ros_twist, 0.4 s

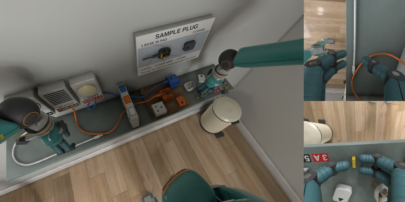R 474 -331 9, -1 0 -100, -6 100 0, 16, tips 0 -17 129, 12 16 131, -12 16 131. L 430 304 90, -1 0 -100, 100 6 -1, 30, tips 0 24 146, 12 -23 147, -12 -23 147. Base. Camera 212 94 633, 43 -21 -88, -35 -93 5

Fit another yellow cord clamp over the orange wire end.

right_twist: {linear: {x: 0.000, y: 0.000, z: -0.001}, angular: {x: 0.00, y: 0.00, z: 0.00}}
right_gripper: {position: 0.004}
right_thumb: {thumb_x: 0.000, thumb_y: 0.017, thumb_z: 0.000}
right_index: {index_x: 0.000, index_y: -0.015, index_z: 0.000}
right_middle: {middle_x: 0.000, middle_y: -0.017, middle_z: 0.000}
left_twist: {linear: {x: 0.000, y: 0.000, z: 0.000}, angular: {x: 0.00, y: 0.00, z: 0.00}}
left_gripper: {position: 0.029}
left_thumb: {thumb_x: 0.000, thumb_y: 0.000, thumb_z: 0.000}
left_index: {index_x: 0.000, index_y: 0.000, index_z: 0.000}
left_middle: {middle_x: 0.000, middle_y: 0.000, middle_z: 0.000}
cmd_vel: {linear: {x: 0.000, y: 0.000}, angular: {z: 0.000}}
